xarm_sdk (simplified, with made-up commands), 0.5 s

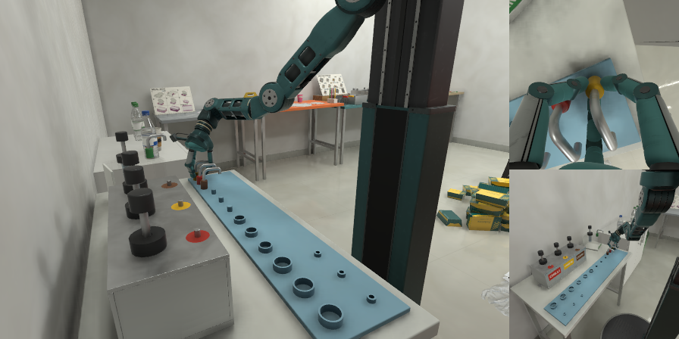R 431 -400 37, 18 -7 -98, -79 -60 -10, 18, tips 0 -17 152, 16 9 152, -15 9 151. Base. Camera 660 612 376, -40 -86 -31, -90 43 -4
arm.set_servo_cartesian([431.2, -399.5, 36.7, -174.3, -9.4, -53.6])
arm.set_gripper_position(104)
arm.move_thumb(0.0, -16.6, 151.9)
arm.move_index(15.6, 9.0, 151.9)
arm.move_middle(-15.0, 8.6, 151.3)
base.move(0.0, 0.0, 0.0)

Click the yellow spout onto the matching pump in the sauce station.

arm.set_servo_cartesian([431.1, -399.4, 75.3, -174.2, -9.4, -53.6])
arm.set_gripper_position(18)
arm.move_thumb(0.0, -2.5, 144.9)
arm.move_index(-1.4, -2.0, 141.9)
arm.move_middle(0.0, -0.3, 142.4)
